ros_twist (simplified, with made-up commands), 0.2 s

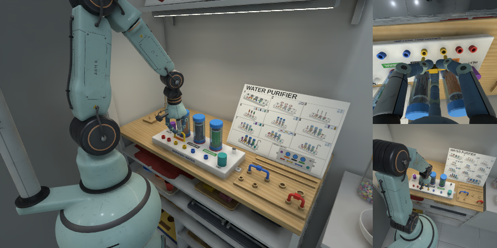R 200 -266 120, 10 -3 -99, 99 14 9, 11, tips 0 -12 145, 10 5 145, -15 9 146. Base. Camera -599 -226 591, 87 -9 -48, -13 -99 -5

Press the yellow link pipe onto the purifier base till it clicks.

twist: {linear: {x: 0.000, y: -0.001, z: -0.010}, angular: {x: -0.05, y: -0.01, z: -0.04}}
gripper: {position: 0.000}
thumb: {thumb_x: 0.000, thumb_y: 0.000, thumb_z: 0.000}
index: {index_x: 0.000, index_y: 0.000, index_z: 0.000}
middle: {middle_x: 0.000, middle_y: 0.000, middle_z: 0.000}
cmd_vel: {linear: {x: 0.000, y: 0.000}, angular: {z: 0.00}}
